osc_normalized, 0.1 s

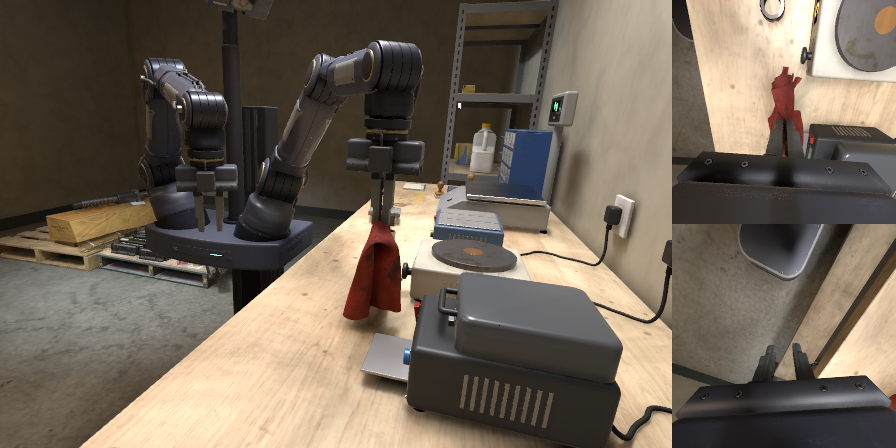R 400 210 103, 0 0 -100, -50 87 0, 24. L 450 567 171, 0 0 -100, 2 100 0, 4. Camera 1036 672 321, -92 -28 -27, -30 95 3

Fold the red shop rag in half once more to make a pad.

[0.000, 0.000, 0.000, 0.000, 0.000, 0.000, 0.57, 0.000, 0.000, 0.000, 0.000, 0.000, 0.000, 0.89]
